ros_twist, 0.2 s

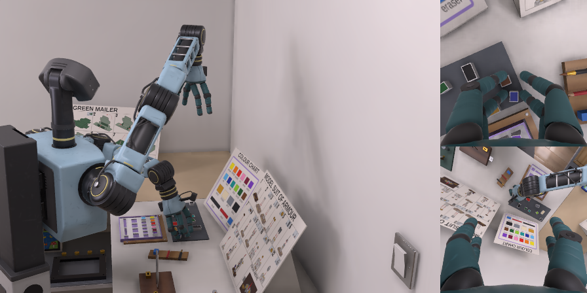R 472 -33 464, 0 0 -100, 0 100 0, 112, tips 19 -66 131, 19 66 131, -19 66 131, -19 -66 131. L 450 -24 28, 22 -28 -93, -79 -61 0, 19, tips 19 17 131, 19 -18 131, -19 -18 131, -19 18 131. Base. Camera -627 -1516 931, 60 73 -31, 78 -63 2

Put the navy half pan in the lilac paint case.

right_twist: {linear: {x: 0.000, y: 0.000, z: 0.000}, angular: {x: 0.00, y: 0.00, z: 0.00}}
right_gripper: {position: 0.112}
right_thumb: {thumb_x: 0.000, thumb_y: 0.000, thumb_z: 0.000}
right_index: {index_x: 0.000, index_y: 0.000, index_z: 0.000}
right_middle: {middle_x: 0.000, middle_y: 0.000, middle_z: 0.000}
right_ring: {ring_x: 0.000, ring_y: 0.000, ring_z: 0.000}
left_twist: {linear: {x: 0.000, y: 0.000, z: 0.000}, angular: {x: 0.00, y: 0.00, z: 0.00}}
left_gripper: {position: 0.013}
left_thumb: {thumb_x: 0.000, thumb_y: 0.000, thumb_z: 0.000}
left_index: {index_x: 0.000, index_y: 0.000, index_z: 0.000}
left_middle: {middle_x: 0.000, middle_y: 0.000, middle_z: 0.000}
left_ring: {ring_x: 0.000, ring_y: 0.000, ring_z: 0.000}
cmd_vel: {linear: {x: 0.000, y: 0.000}, angular: {z: 0.00}}
